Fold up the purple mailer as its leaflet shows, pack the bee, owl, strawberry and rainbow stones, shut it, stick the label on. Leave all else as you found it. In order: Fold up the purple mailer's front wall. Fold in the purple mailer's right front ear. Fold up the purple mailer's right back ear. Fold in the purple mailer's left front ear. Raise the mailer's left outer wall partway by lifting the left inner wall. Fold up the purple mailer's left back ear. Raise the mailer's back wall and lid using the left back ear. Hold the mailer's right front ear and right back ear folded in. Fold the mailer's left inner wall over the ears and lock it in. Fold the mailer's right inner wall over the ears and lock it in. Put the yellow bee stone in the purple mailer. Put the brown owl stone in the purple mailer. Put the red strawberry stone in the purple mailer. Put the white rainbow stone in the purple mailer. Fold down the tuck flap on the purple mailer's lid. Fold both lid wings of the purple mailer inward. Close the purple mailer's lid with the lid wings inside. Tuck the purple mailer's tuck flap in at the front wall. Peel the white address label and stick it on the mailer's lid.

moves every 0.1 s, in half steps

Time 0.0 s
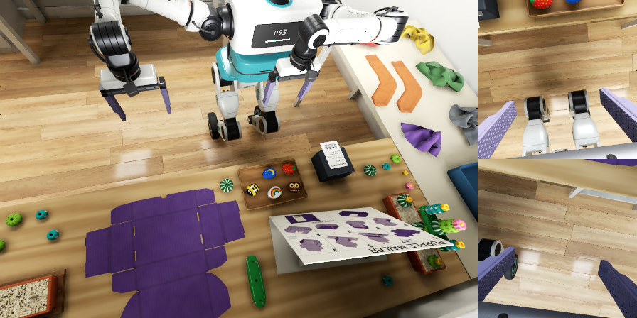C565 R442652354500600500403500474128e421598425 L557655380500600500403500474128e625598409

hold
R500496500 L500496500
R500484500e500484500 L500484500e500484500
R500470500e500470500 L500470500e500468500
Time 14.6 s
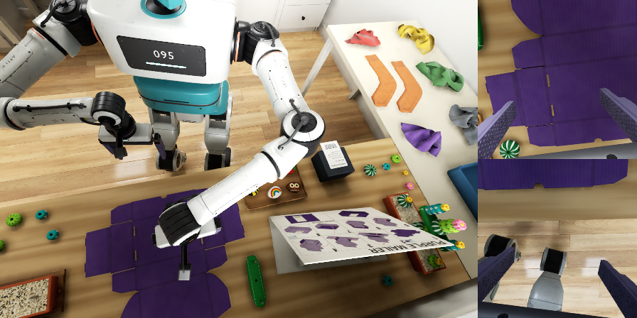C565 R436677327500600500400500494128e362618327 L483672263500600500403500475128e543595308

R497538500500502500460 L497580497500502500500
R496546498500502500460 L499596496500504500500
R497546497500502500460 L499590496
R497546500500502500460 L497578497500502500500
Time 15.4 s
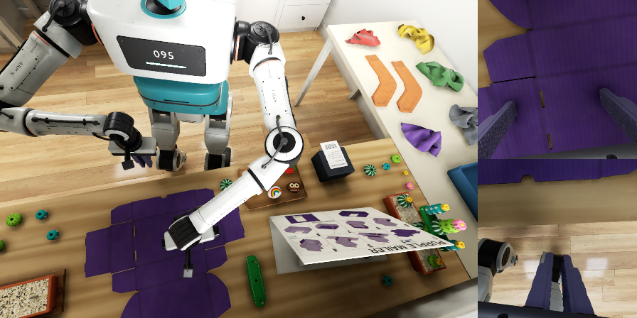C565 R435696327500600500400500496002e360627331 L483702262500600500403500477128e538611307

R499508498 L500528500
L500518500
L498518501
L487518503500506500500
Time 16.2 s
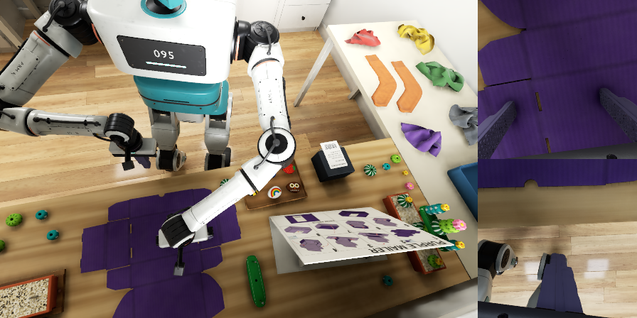C565 R435697327500600500400500497000e360628332 L477703263500600499401500484128e534612307

L465518529501510502500
L467518533501510502500
L468518534503510500500
L471518537503508500500
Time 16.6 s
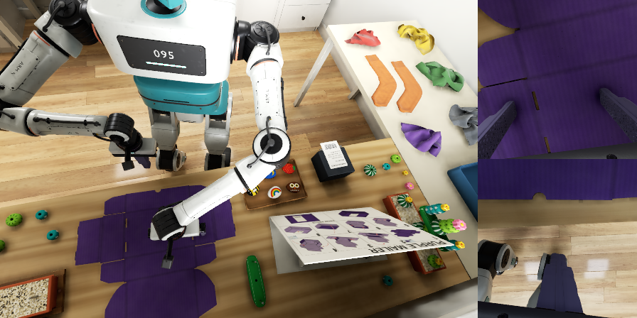C565 R435697327500600500400500497000e360628332 L472703267500600499400500490128e531612307

L477518538503506500500
L485518528
L493518519
hold
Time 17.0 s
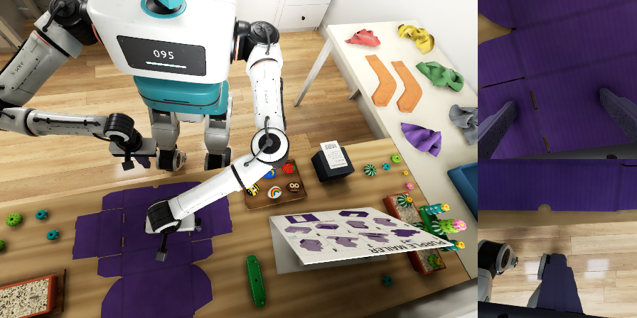C565 R435697327500600500400500497000e360628332 L469703270500600499400500492128e530612307

hold
L489518512503512500500
L480518514503520500500
L473518515503524500500
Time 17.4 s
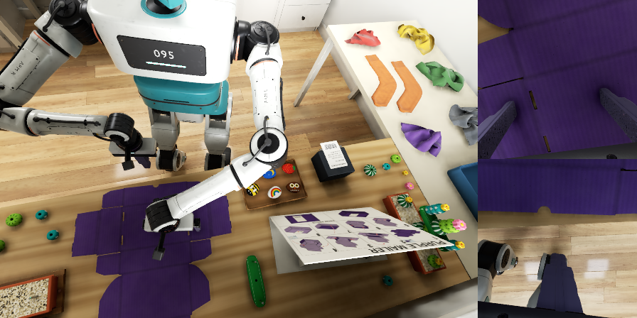C565 R435697327500600500400500497000e360628332 L467703271500600499400500498128e529612307

L468518518503526500500
L469518526500524500500
L473518530500520500500
L474518535503516500500
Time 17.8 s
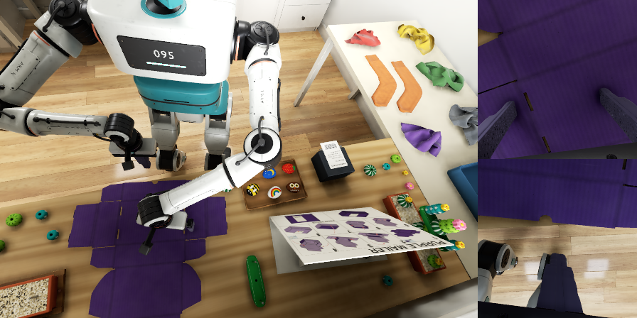C565 R435697327500600500400500497000e360628332 L462703274500600499401500513128e526612306

L478518536503512500500
L486518530
hold
hold
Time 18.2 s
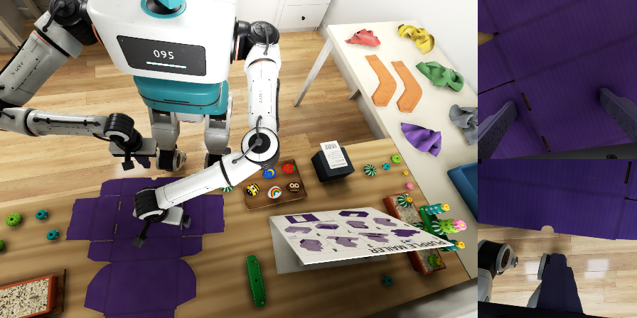C565 R435697327500600500400500497000e360628332 L459703277500600499401500517128e525612306

hold
R498520491500498500500 L499522506
R495538481 L501524502
R494546477 L500526500
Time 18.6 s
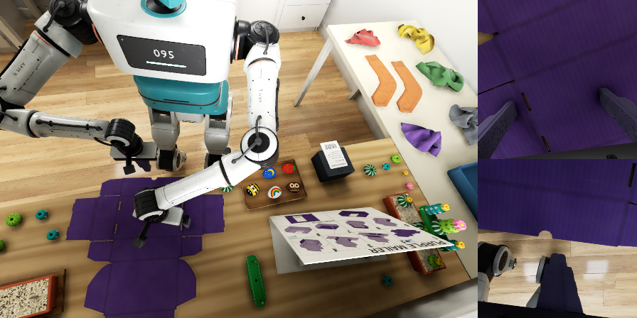C565 R434702324500600499400500496000e360629333 L459703277500600500401500517128e524613307

R495542475500498500500
R498526476
R501508473
R502496477
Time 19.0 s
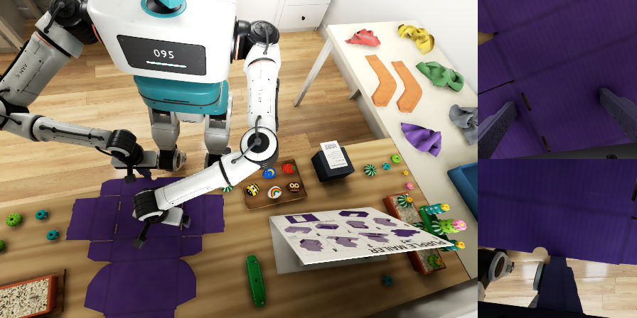C565 R434706320500600500400500495000e361631333 L459703277500600500401500517128e524613307

R502488483
R500478482e501480492
R502468480499500498500
R502462477
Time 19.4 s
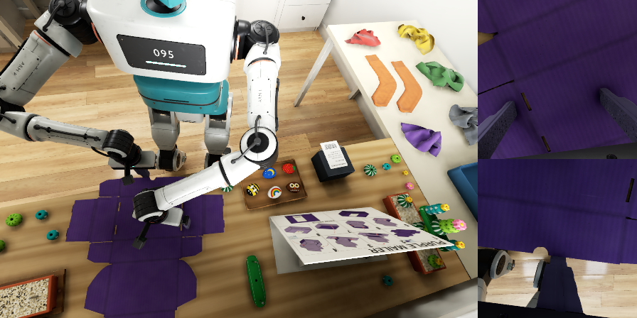C565 R434702318500600501400500495000e361628332 L459703277500600499401500517128e524613307

R504456471497500497500
R505454459497500487500
R505456446498500478500
R503466435497502471500
